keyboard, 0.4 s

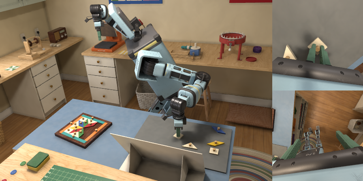R -326 524 1872, 0 100 0, -11 0 99, 110. L 175 941 1146, 0 100 1, 11 -1 99, 13. Base. Camera 971, -4 48 88, 100 8 0

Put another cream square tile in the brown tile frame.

L> a27 r44 w4 q1 x13
